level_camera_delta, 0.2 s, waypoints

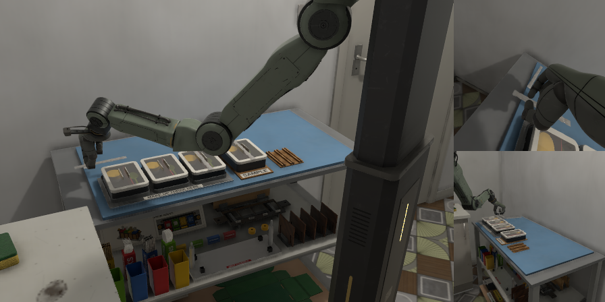R -446 720 1321, -10 99 -4, -42 0 91, 0, tips 22 42 129, 24 68 131, 8 54 77, -13 51 69. Base. Camera 1599, 0 45 89, 100 -1 0

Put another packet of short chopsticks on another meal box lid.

R515486491501483499501t501503498i501496498m500499500r500500500 B500500500
